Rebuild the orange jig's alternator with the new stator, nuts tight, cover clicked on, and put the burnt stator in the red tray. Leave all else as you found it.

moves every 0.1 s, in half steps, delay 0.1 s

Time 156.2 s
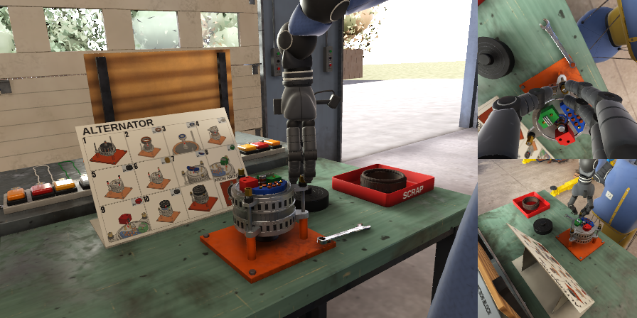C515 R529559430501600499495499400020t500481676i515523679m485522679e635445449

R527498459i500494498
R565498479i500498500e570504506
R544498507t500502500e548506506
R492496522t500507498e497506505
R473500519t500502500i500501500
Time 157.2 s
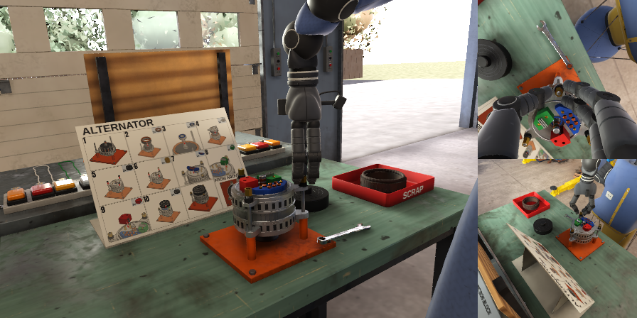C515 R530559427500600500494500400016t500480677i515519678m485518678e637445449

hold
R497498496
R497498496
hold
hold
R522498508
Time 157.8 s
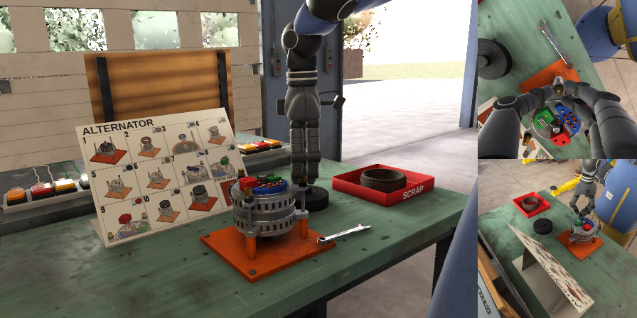C515 R530559427500600500494500400016t500480677i515519678m485518678e637445448

R534498519
R491498518
R440500506e438496496
R437502476m500489497
R467498451i500496499m500496499
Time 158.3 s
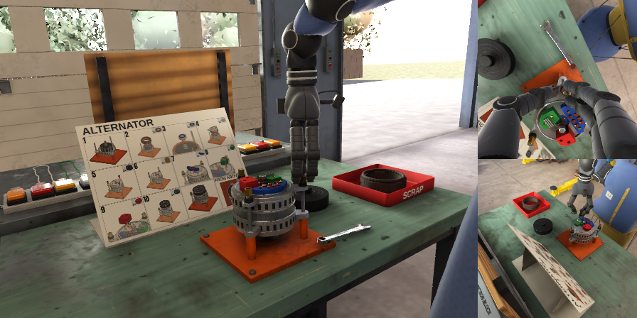C515 R529559430501600499494499400020t500480677i515522679m485521679e635446449

R525498457
R566498483m500502501e572504506
R564498519
R525496540t500507498
R462498537t500502499
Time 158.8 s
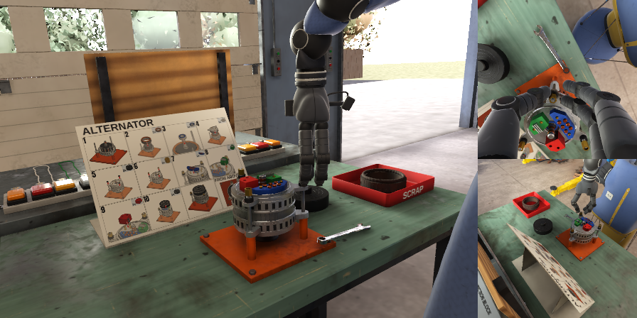C515 R535559426499600501494500400018t500478677i515519678m485518678e642445449

R426500517e431498500
R456502491m500489497e461496495
R500494476m500496499e511498496
R515480483i500493499m500499500e527494493
R510456490500500502500i500496499e526486483
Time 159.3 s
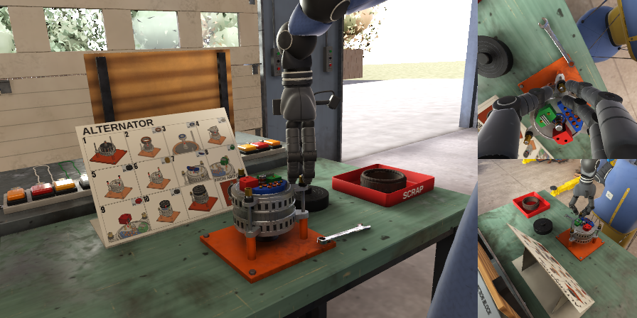C515 R528559429501600500495500400018t500480676i515523679m485518678e635445449

R492450489500490500500i500499500
R479460483500476500500
R459478473502456500500
R445490465502438500500e447482473
R438498458500428498500e438482468
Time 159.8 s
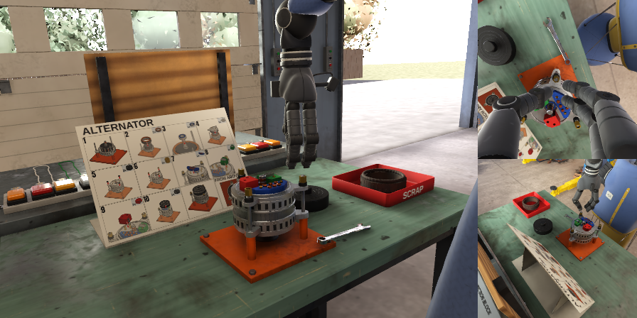C515 R527550425499600500507500400016t500480676i515518678m485518678e634441443

R436498456500424500500e438484468
R434498457500422502500e440484468
R434496457500422502500e439484466
R441498461500430502500e446488467
R450502466500442502500
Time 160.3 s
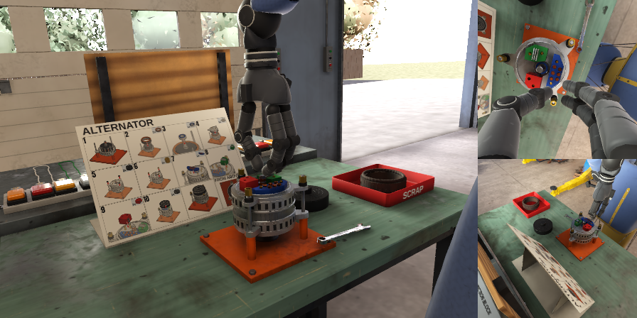C515 R508549414501600500574500433016t500480676i515518678m485518678e617435432

R466514477500460502500
R482530487500478502500
R493538495
R497536496498498500500
R499522496
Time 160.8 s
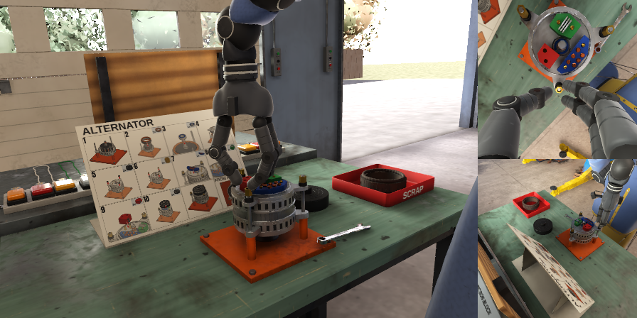C515 R500554409500600501592500460016t500480676i515518678m485518678e608435430

R499506496
hold
hold
hold
hold
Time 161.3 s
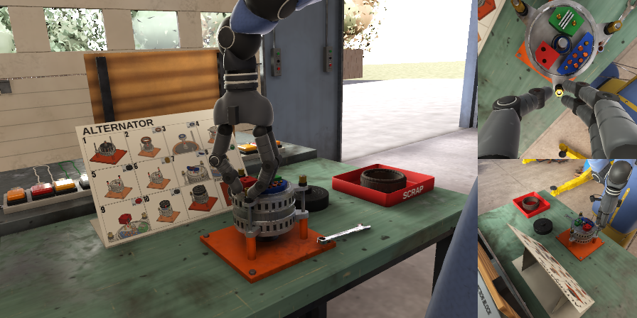C515 R500558409500600500592500461016t500480676i515518678m485518678e607437432

R496498523
R490498536e500502502
R479500494
R472500446
R499500437m500490497
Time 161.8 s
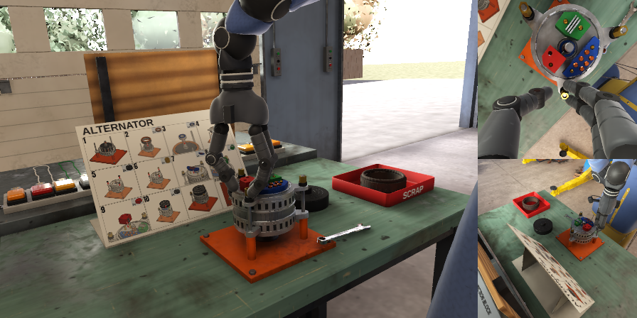C515 R497558410500600499592499460019t500480676i515519678m485523679e605437431

R531498454m500496499
R549498514i500494498m500499500
R541498564i500498499m500501500e550502522
R501500567
R463500533t500506498m500501500
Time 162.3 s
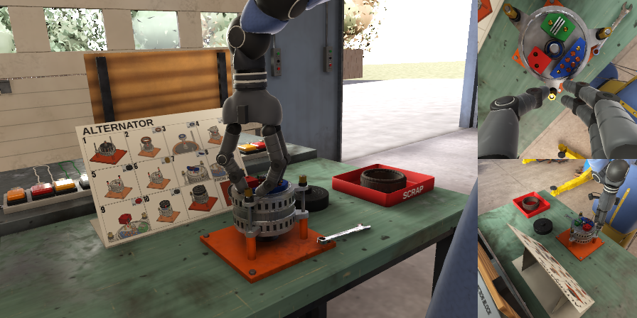C515 R504558412500600500592500461019t500477677i515519678m485518678e611437433

R446500481t500502500
R455502439i500490497
R497500434i500496499m500490498
R533498456t500499500m500496499e526492500
R549498516i500493499m500499500
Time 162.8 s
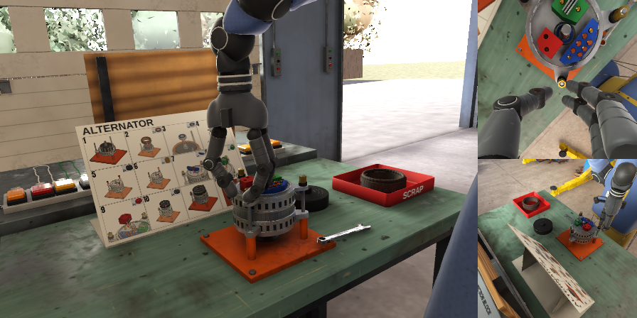C515 R498559404501600500592499460017t500481677i515521678m485519678e603437430

R539498562i500498500
R501500567t500503499i500500501
R463500533t500507498i500501500
R448500479t500502500
R457504438i500491497
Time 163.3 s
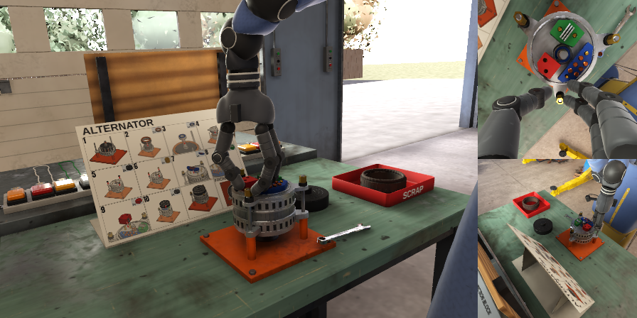C515 R500558413500600499592499460022t500480676i515524680m485526680e608438434

R497502436m500491497e487492482
R533498456
R547496514i500493498m500499500
R539498562i500499500
R501500567
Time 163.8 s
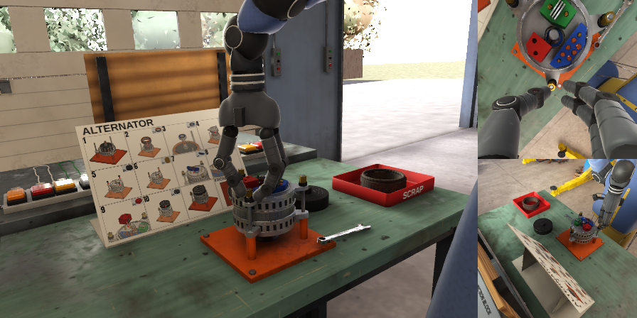C515 R502558405500600500592500461018t500477678i515518678m485518678e608437432

R464500537t500507498
R446500481t500502499
R455502439i500491497m500497499e451496472
R497500436m500491497
R533498454t500499500
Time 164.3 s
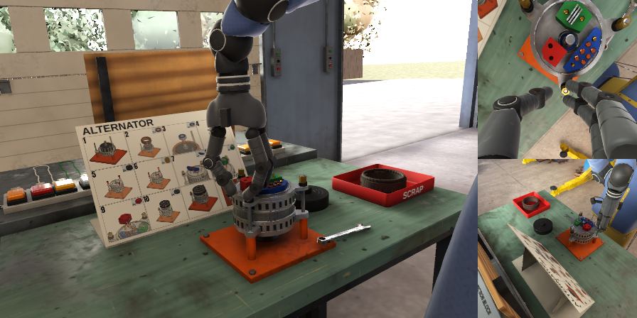C515 R497559407501600499592499460020t500481676i515526680m485520679e603438431

R549500514i500493498m500499499
R537498565i500499500m500500501
R499500567m500501500
R463500535t500507498
R448500479t500502500e447498477
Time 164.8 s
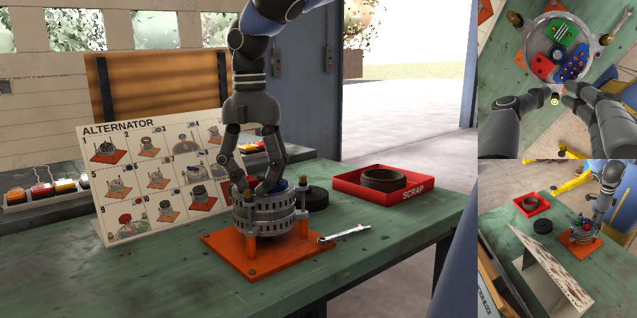C515 R502558413500600499592500460021t500479677i515525680m485519678e610438435

R455502439i500490498m500497500
R495500436i500496499m500491498
R533498458i500492498
R549498516i500493498m500499500
R539498562i500498499
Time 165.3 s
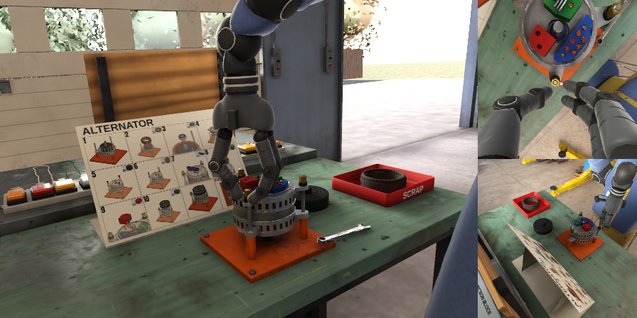C515 R501559404500600500592500461016t500480677i515519678m485518678e605437431

R501500565i500501500
R463500535t500507498i500501500e471504495
R446500481t500502499
R455502439i500491498
R495502436i500496499m500491497
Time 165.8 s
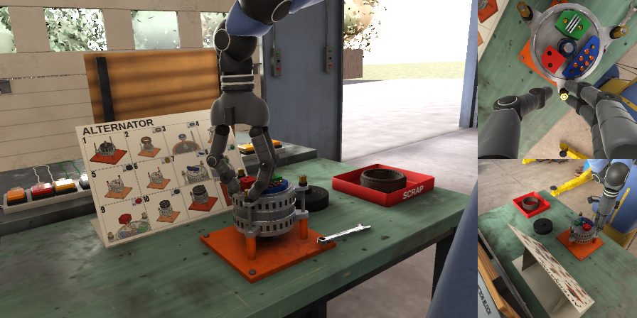C515 R498559411500600499592499460021t500481677i515522679m485526680e605438433

R533498456t500499500m500497499
R549496516i500493498e552498518
R539498560i500498500
R503500542
R471500499t500507498i500501500
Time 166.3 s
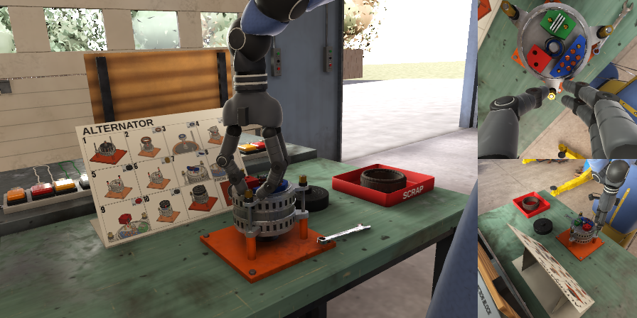C515 R504559411500600500592500460019t500476677i515518678m485518678e610438434

R468498479
R485500486502500500500t500501500
hold
hold
hold
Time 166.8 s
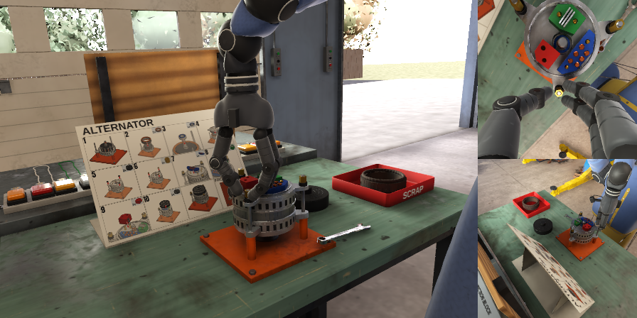C515 R500559409500600500592500460016t500480676i515518678m485518678e606438433

R497498496
hold
R497498496
hold
hold
hold
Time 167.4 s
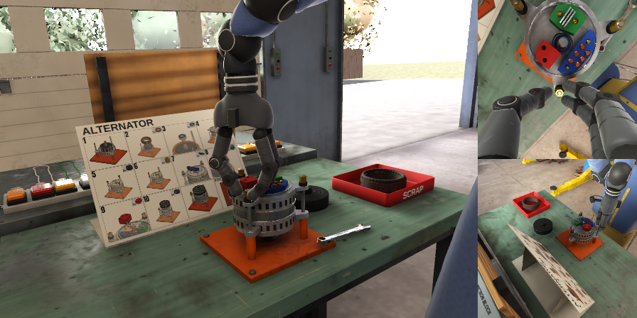C515 R500559409500600500592500460016t500480677i515519678m485518678e606438433

R497498521
R492496536
R479498495e480500491
R470498444m500492498
R497500434m500489497
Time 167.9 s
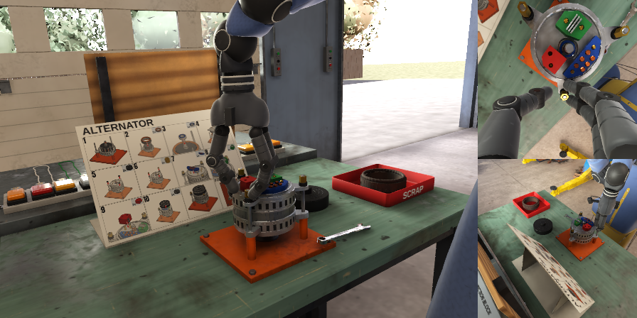C515 R497559410500600499592500460019t500480677i515519678m485524680e605438433

R533498454i500495499m500496499
R549498514i500493499m500499500
R541498564i500498500m500501500
R501500567e512504512
R465500534t500506498m500501500
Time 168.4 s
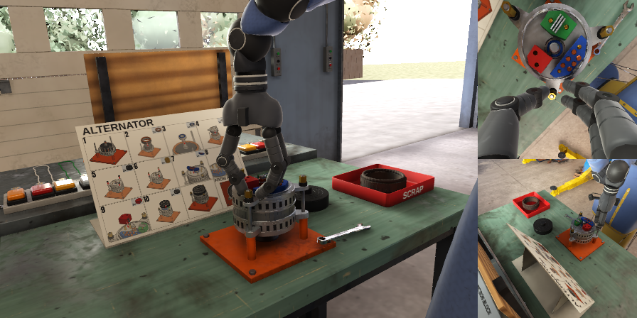C515 R504559411499600500592500461018t500477677i515518678m485518678e610438435

R446500479
R455504439i500491498
R495502434i500496499m500491498
R533498454i500493498m500496499
R549496514i500493498m500499500e550498518
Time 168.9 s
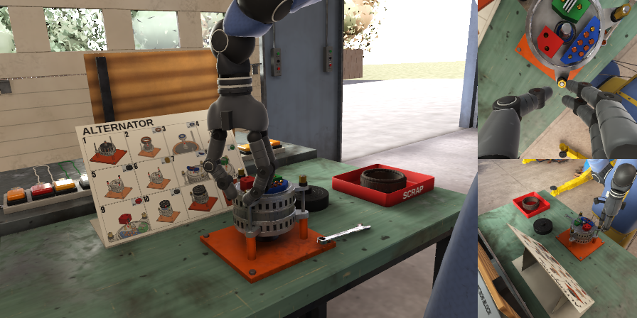C515 R497559405501600500592499460019t500480676i515523680m485519678e603438432

R541498564i500499499e550502522
R501500567t500502500
R465500534t500506498i500501500
R448500479t500502500
R455504439i500491498
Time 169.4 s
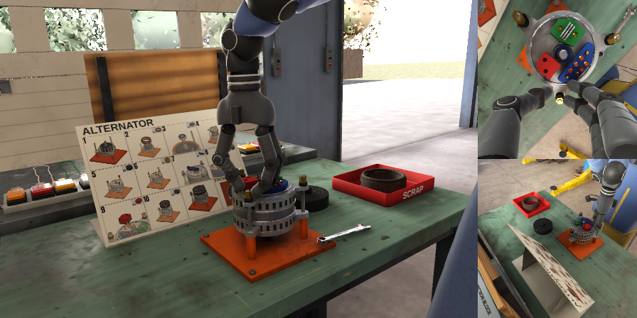C515 R500559413500600499592500460023t500480676i515525679m485525680e608439435

R495502434i500496499m500492497
R533496458t500499500i500492498m500497499e526492500
R550496518i500494499e551496514
R539498562i500499500
R501500565t500503499
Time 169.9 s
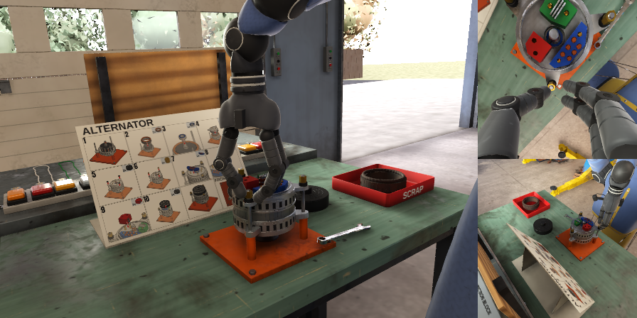C515 R502559405499600501592501461019t500477677i515518678m485518678e608437433

R463500535t500507498
R448500479
R456504443t500501500i500491498
R489502461m500491498
R520492497m500497499e525494502
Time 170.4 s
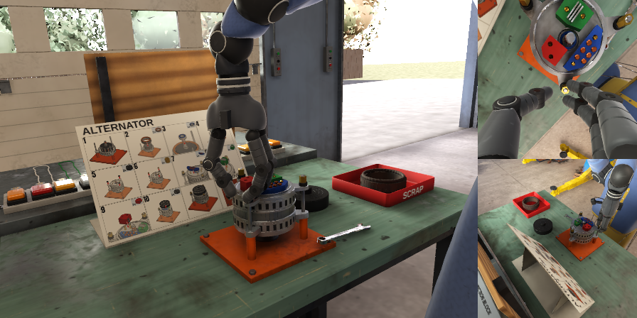C515 R497560408501600500592499460020t500480676i515525680m485521679e602439433

R524474510i500490497
R509456507
R498454511500492500500i500499500m500501500
R495462521502480500500i500501501
R495478541502466498500
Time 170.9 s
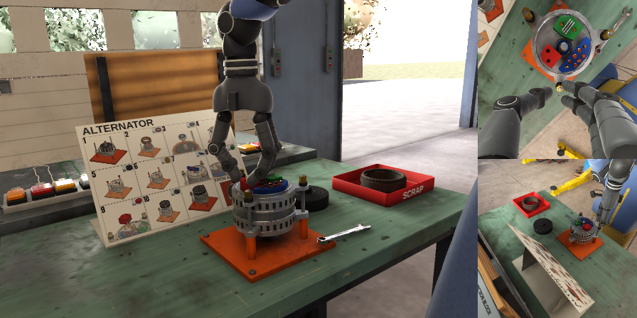C515 R500551410499600500594500465015t500480677i515517678m485518678e609436431

R494490562500452500500i500501500
R493496576500440500500e506490487
R494498582502436500500e501488480
R492498583502434500500e495490481
R492496583502434502500
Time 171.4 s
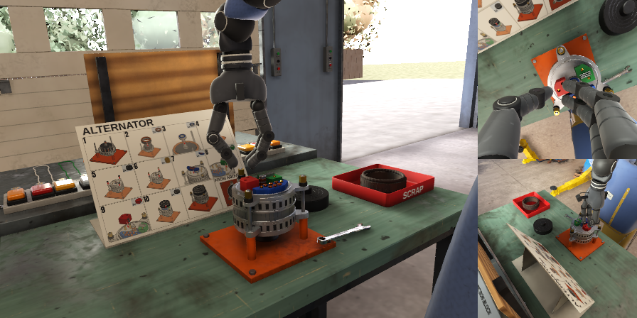C515 R498550429500600500599500514016t500480677i515518678m485519678e610433427

R494498572502444502500
R495504554502458500500e489506508
R495520531502474500500e489520530
R498536513502486500500e490524536
R500542502
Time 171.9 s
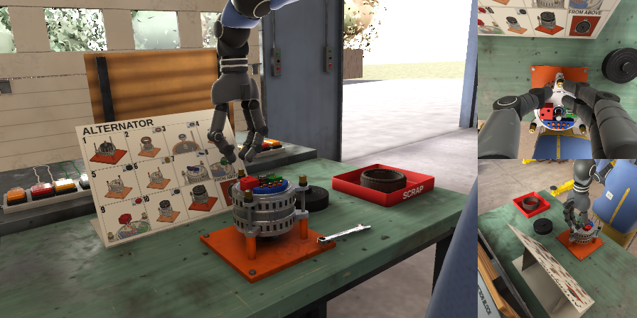C515 R497553444500600499586500551016t500480677i515518678m485519678e608434427

R500536498
R499522496
hold
hold
hold
hold
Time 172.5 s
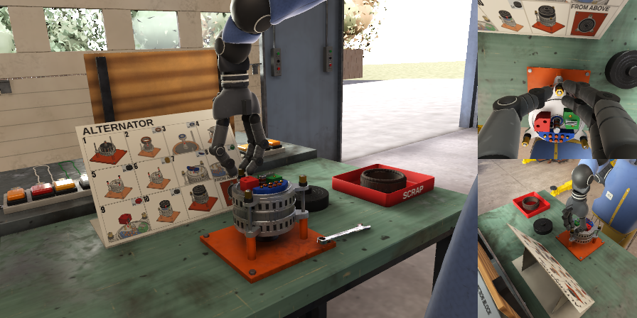C515 R497559445500600500585500553016t500480677i515518678m485519678e607437432

hold
R500498498
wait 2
R500498498
hold
R496498499
R477498510
R464500514
R490500477m500499500
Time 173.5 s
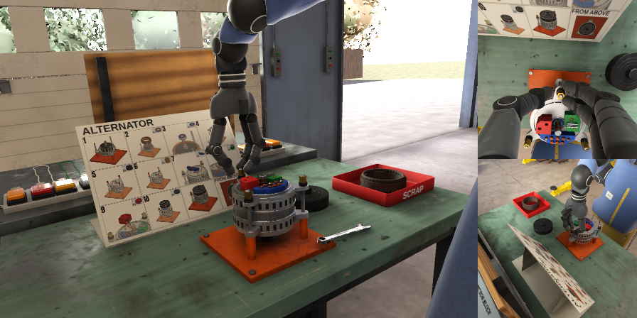C515 R496559446500600500585500552016t500480677i515518678m485519678e605437432

R527498443m500493499
R550496461m500489498
R553498501m500496499
R512498547i500495499m500499500e508506511
R467500567i500499500e465512506
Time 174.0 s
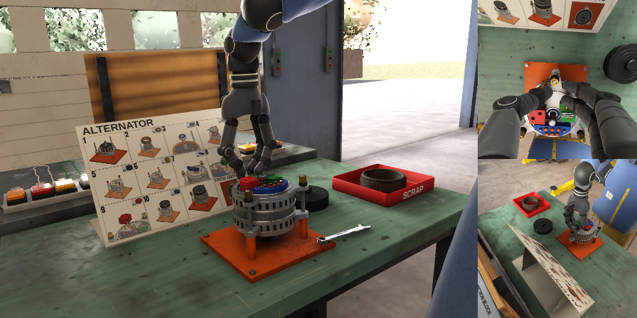C515 R502559443500600500585500553016t500480677i515519678m485518678e611436433

R442500538m500501500
R450502490t500506498
R490496443
R532494424
R551496455m500490497
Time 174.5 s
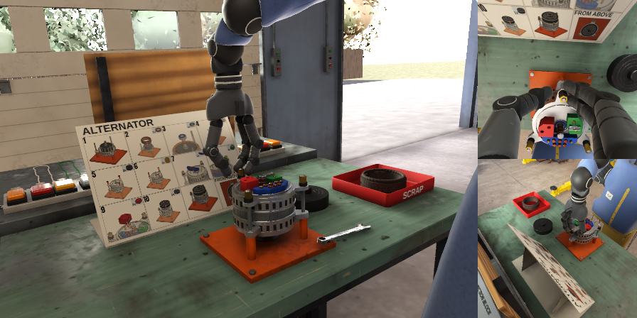C515 R495560444501600500585499553019t500480676i515519678m485524680e603438432

R551500501m500496499
R510498549t500499500i500495498m500499500e508506511
R471498566i500498499e471512507
R464500526t500503499i500499500e468508501
R484498476t500507498
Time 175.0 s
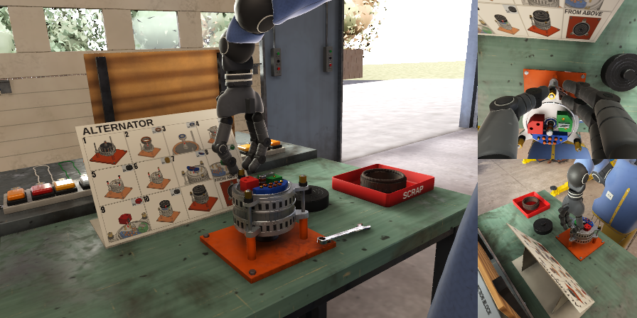C515 R498559450500600500585500553020t500477677i515518678m485519678e608438433

R500476462t500502500
R503454479
R501452494
R506460497
R519472495
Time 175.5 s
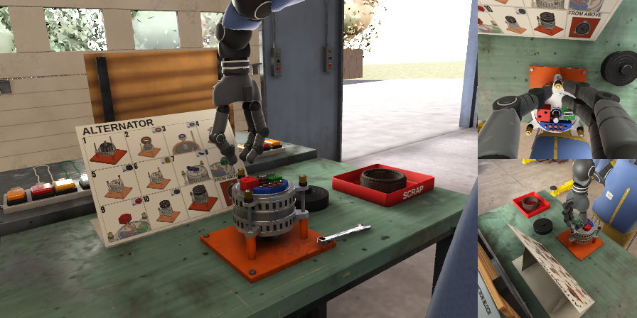C515 R498552445500600500585500552016t500480677i515518678m485519678e609435429

R531480491
R523490492
hold
hold
hold
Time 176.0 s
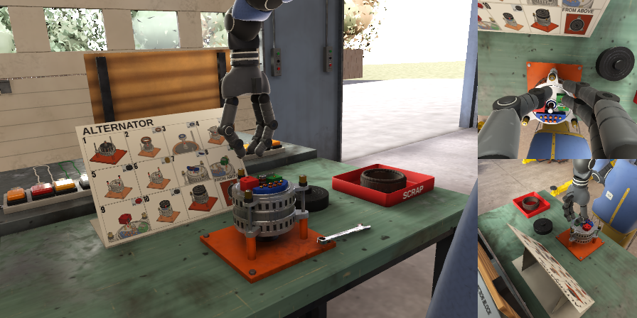C515 R503548444500600500585500552016t500480677i515518678m485519678e614433428

Ri500501500
Rt500490503i500510503m500510503
Rt500469507i500532506m500533507
Rt500447505i500557504m500554504
Rt500443498i500559497m500555498
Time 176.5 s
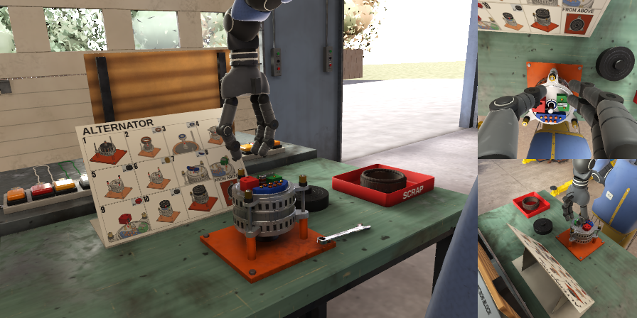C515 R502548444500600500585500552054t500461682i515537683m485538684e614433428

Rt500458493i500543493m500540493
Rt500477494i500521494m500523494
Rt500490496
hold
R502498498500504500500t500503499i500497499m500496499
